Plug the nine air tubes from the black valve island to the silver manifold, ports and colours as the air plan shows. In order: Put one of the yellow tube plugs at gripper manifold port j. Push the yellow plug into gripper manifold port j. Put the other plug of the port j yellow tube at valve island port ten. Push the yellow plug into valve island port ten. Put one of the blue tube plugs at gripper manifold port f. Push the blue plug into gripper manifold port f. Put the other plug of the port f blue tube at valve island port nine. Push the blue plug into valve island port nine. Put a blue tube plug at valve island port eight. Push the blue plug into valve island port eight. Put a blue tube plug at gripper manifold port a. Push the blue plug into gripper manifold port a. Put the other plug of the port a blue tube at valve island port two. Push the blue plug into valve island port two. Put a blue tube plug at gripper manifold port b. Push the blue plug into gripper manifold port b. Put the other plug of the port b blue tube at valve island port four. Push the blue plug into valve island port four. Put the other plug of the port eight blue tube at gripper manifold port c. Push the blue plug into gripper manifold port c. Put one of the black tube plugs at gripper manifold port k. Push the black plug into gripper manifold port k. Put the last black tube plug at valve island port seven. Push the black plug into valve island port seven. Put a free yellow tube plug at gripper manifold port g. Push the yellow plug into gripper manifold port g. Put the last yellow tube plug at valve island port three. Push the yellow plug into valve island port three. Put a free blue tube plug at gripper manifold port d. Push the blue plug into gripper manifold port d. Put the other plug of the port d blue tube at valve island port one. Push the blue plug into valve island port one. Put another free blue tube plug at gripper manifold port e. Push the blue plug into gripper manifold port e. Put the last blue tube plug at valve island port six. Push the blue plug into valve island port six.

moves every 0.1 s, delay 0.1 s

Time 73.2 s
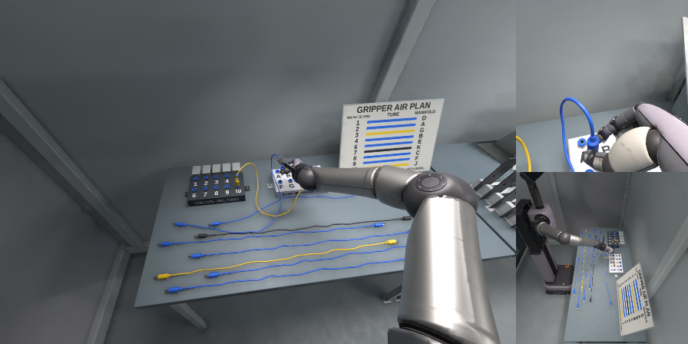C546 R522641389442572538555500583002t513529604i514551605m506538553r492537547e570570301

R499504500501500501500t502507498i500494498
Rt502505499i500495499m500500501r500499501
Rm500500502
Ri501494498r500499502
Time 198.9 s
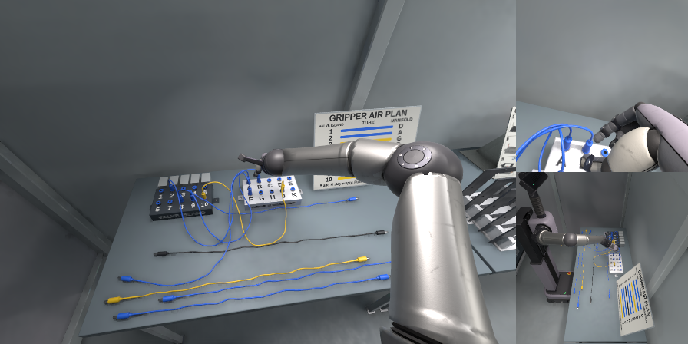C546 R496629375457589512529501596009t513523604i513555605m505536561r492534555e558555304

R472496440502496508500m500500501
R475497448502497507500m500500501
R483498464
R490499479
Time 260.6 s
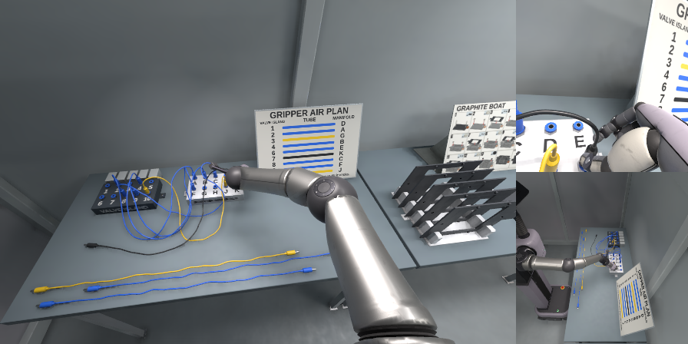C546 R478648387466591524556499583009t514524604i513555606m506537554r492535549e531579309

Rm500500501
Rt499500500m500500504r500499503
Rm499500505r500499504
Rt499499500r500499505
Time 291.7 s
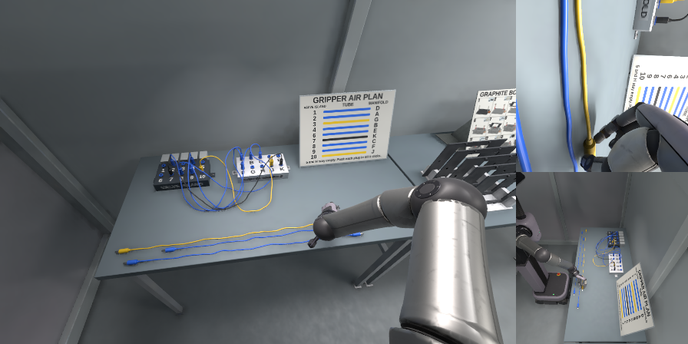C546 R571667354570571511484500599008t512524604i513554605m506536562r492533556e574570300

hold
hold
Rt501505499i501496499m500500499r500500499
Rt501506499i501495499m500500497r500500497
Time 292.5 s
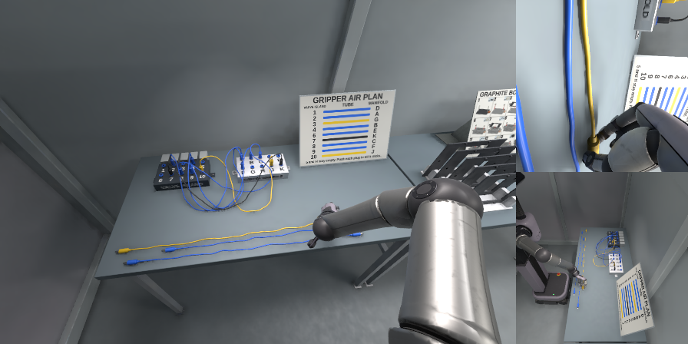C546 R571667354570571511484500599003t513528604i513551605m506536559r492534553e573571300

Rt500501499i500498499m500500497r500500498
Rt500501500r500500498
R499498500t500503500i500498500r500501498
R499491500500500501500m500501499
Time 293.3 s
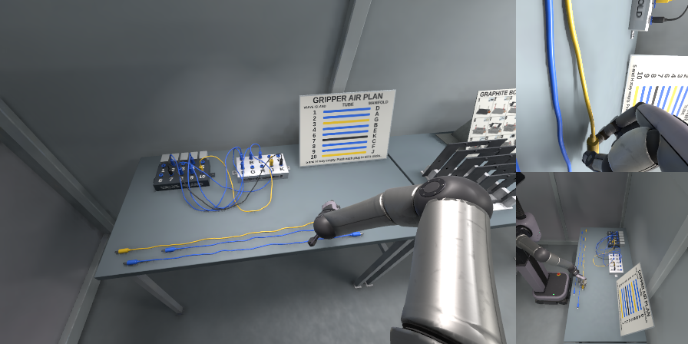C546 R570662354567573511485499599004t513528604i513551605m506537555r492535549e576565297

R469457501505508522500i500496499
R459463505505509523500
R453468507505509523500
R449472508505509524500
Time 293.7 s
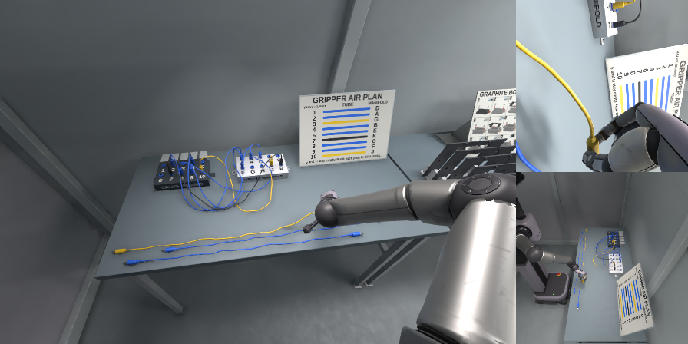C546 R560650355550586510495492600004t513528604i513551605m506537555r492535549e580559293

R447474508505509524500
R447475508506509524500e497498502
R447476508506509524500
R447476508505509524500t501505499i501494498
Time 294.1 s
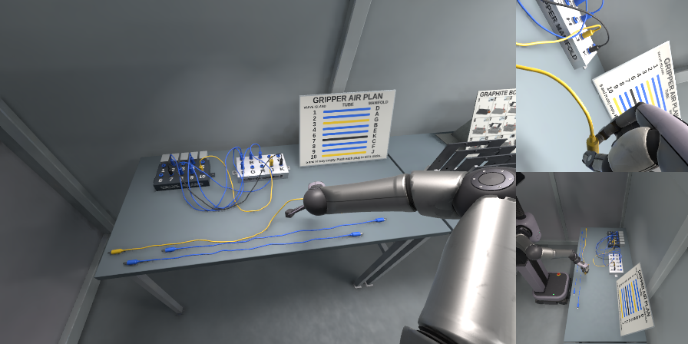C546 R546643357531594511506487599004t513528604i513551605m506537555r492535549e579557293

R448476508505508524500t500507498i501493498r500500499
R450477507505508523500t501508498i502492498m500500499r499501498
R456480506505507521500t501509497i502491497m500500498
R469486504503505515500t501510497i502490496
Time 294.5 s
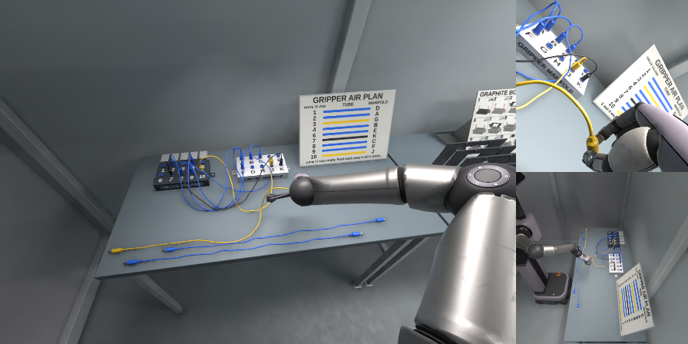C546 R528635360505599515520484597003t513528604i514551605m506538554r491536548e576557296

R482491502t501511497i501489496r500500499
Rt501507498i500493498
Rt501503499i500497499
Rm500500501r500500501
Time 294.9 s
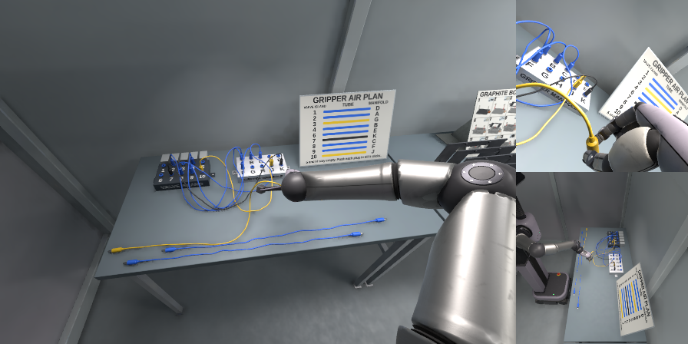C546 R522633361496599517524485596003t513529604i513551605m506537553r491536547e575557296

hold
Rt500504499m499500502r500499502
B507503500
B520508500
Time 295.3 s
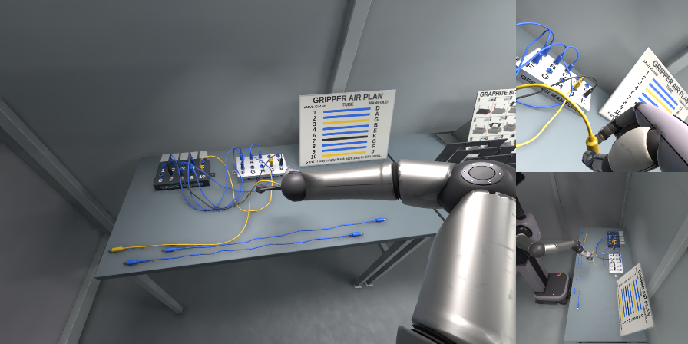C546 R522633361496599517524485596003t513528604i513551605m506537554r491536548e575557296

B536514500
R496503505 B546518501
B548519501
B541517500
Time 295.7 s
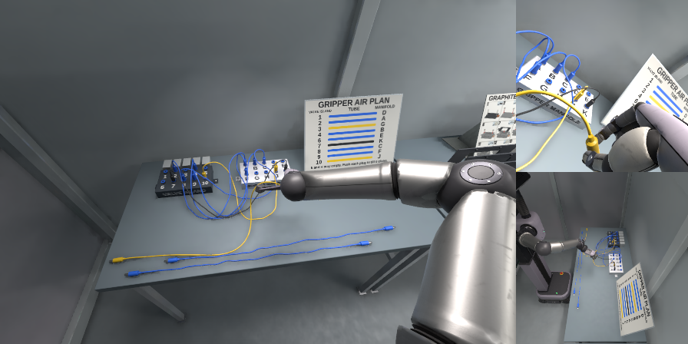C546 R521633361496598517524485596003t513528604i513551605m505537555r491535549e574557297

B529511500
R502496494501501500500
hold
hold
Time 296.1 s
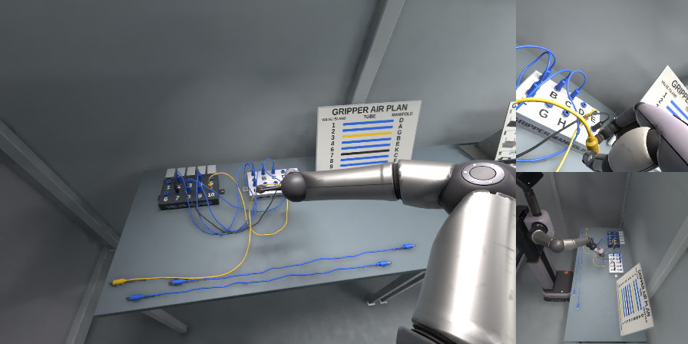C546 R522633360496599516524485596003t512528604i513551605m505537555r491535549e576557294

hold
hold
hold
hold
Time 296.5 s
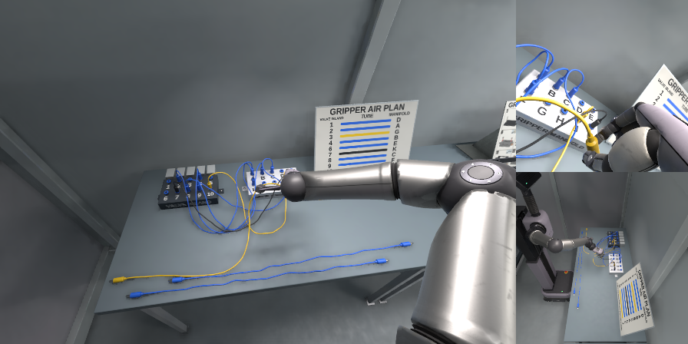C546 R522633361496598517525485596003t512528604i513551605m505537555r491535549e575557297

hold
hold
hold
hold
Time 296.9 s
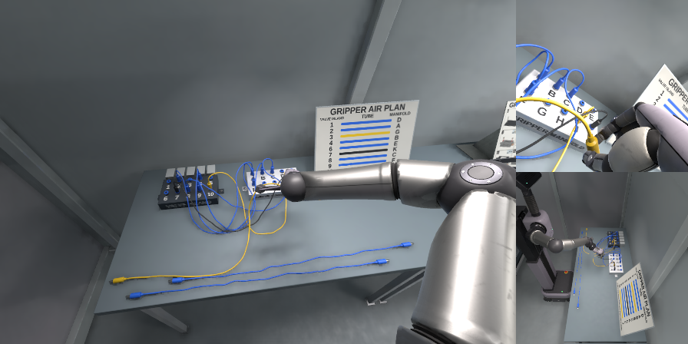C546 R522633361496598517525485596003t512528604i513551605m505537555r491535549e575557296

hold
hold
R494499508502503507500
R489499518503505514500
R484499527504508520500
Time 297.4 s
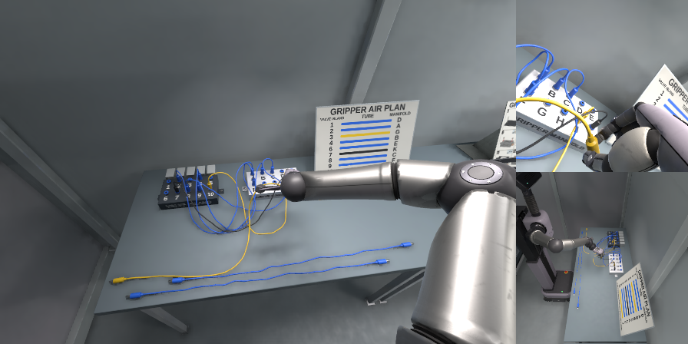C546 R522633361495598517526485595003t512528604i513551605m505537555r491535549e575557296

R482499530505508523500
R481498531506509524500t501506499i500494499
R481498531506509525500t502507498i501493498r500501499
R481499530506509525500t502508498i501492498m500500499
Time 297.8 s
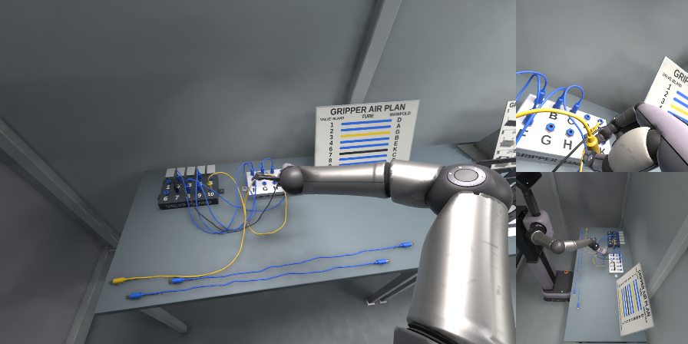C546 R516632370476594523537487592003t512528604i513551605m505537555r491535549e573561298

R482501530506509525500t502509497i502490497m500500498
R483504528506509524500t501510497r500500499
R485509526505509523500t501511496i502489496
R487519523504507519500t501512496i501488496
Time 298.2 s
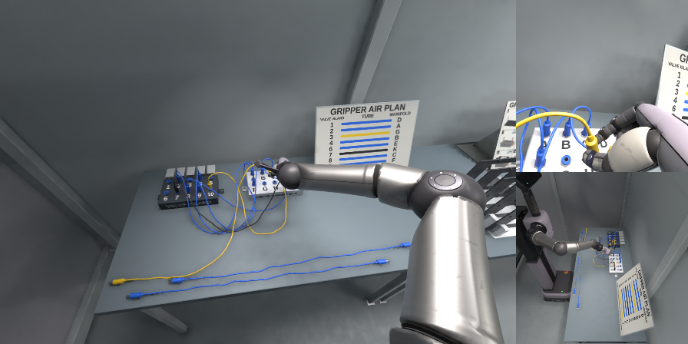C546 R510632380455584531548493588003t513529604i514550605m505537553r491536548e571567301

R489528520504505515500t501510497i501490497
R493531516503504510500t501511497i501489496
R495529511502503507500i502488496
R498520506t502510497i502490496
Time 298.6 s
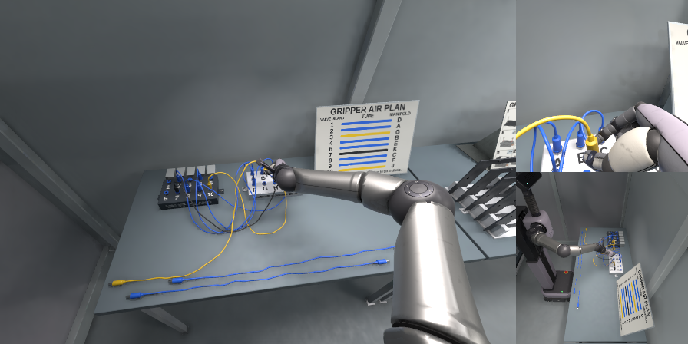C546 R506639387443573538554499584002t513529604i513550605m505537553r491536547e567576303

Rt501506498i501494498e498513500
Rt501505499i501495499m500500501
Rt500505499r500500501
Rm500500502
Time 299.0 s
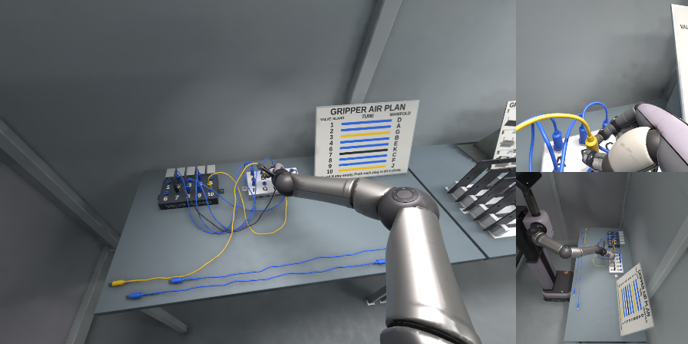C546 R506644388441571539556500583003t513528604i513551605m505537553r491536547e566581304

R499499499
hold
R499500499501500501500
R499503498503500506500
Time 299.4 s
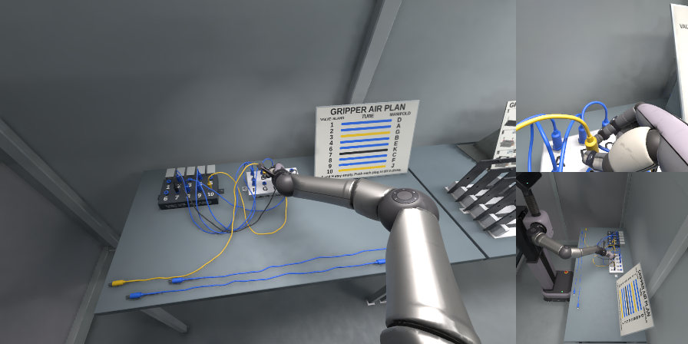C546 R506644388441571539556500583003t512528604i514551606m505537555r491536548e566582304

R500506498504500510500
R500509497506500513500
R500510497505500513500
R500510498504500509500
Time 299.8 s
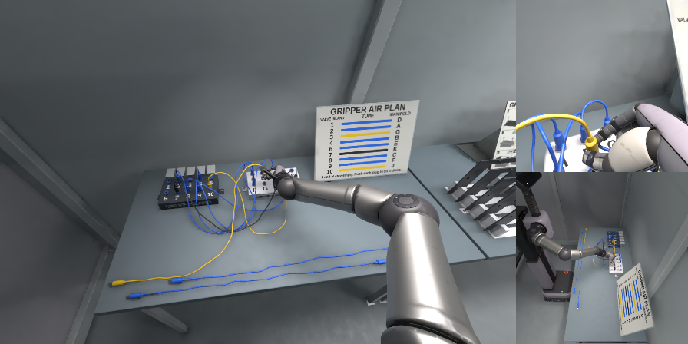C546 R506646388436565541556502583003t512528604i514551606m505537555r491536548e568585302

R499508498
R499505499
hold
hold
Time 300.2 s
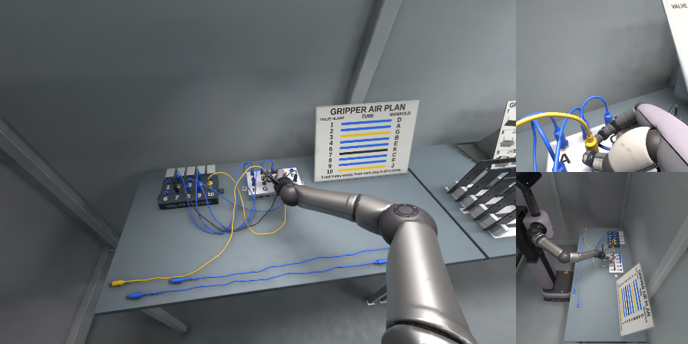C546 R506648388431558543555504583003t512528604i514551606m505537555r491536548e569590301

R499500499
hold
hold
hold
hold
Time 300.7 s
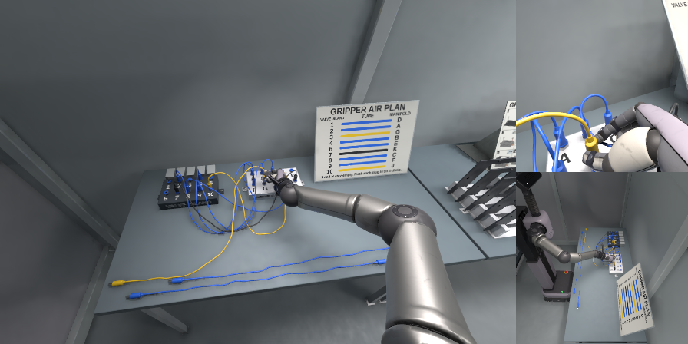C546 R506649388431558543555503583003t512528604i514551606m505537555r491536548e569591301

hold
R498499499
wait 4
R500499499
R501499498
R501500498
R500501499
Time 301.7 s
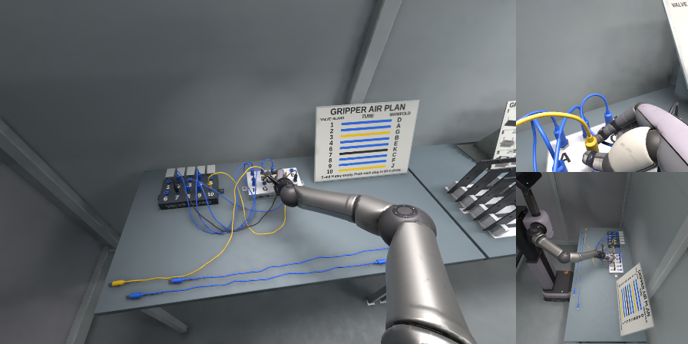C546 R506649388431558543555503583003t512528604i514551606m505537555r491536548e569591301

R500502499
R499502499
R499503499
R499504499
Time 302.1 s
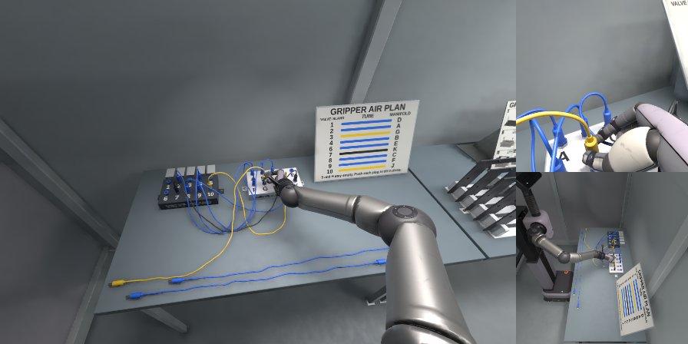C546 R506650388431558543555504583003t512528604i514551606m505537555r491536548e569591301

R499505499
R499505499
R499504499
hold
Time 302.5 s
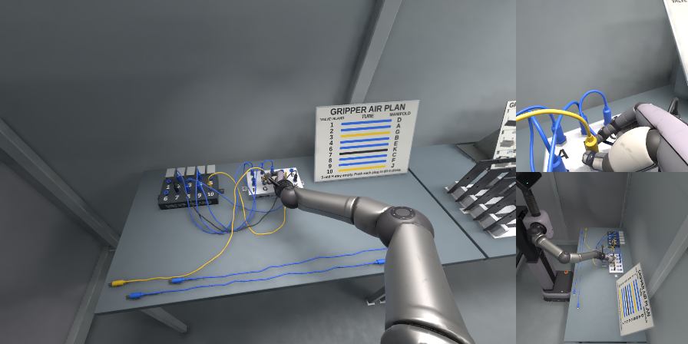C546 R506651388431558544555503583003t513528605i514551606m505537555r491536548e569592301

Rt501508498i501492498
Rt501509497i501491497
Rt500510497i501490497m500500499r500500499
Rt500512496i501488496m500500498
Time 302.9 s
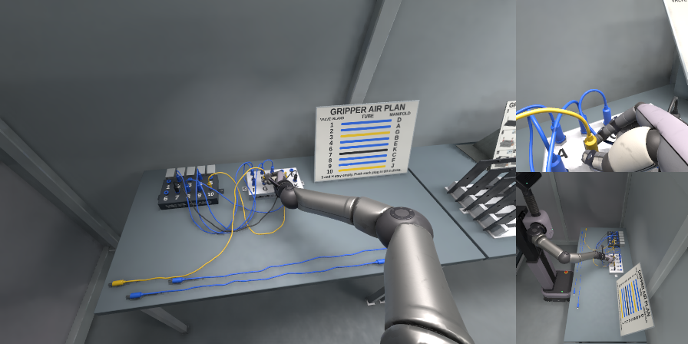C546 R506651388431558544555503583002t513529604i514550606m505537555r491536548e568592301

Rt501515495i502485494
Rt502522491i504479490
R498502499t502523491i504478490
R498503499
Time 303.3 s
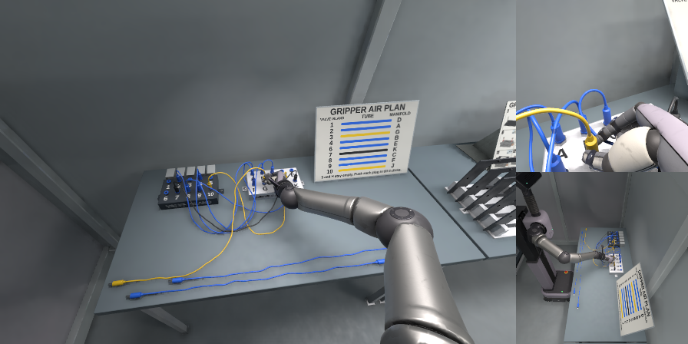C546 R506651388431558544555503583002t513529604i513549605m505537553r491536547e568592301

R499504499
R499506499
R500507499
hold
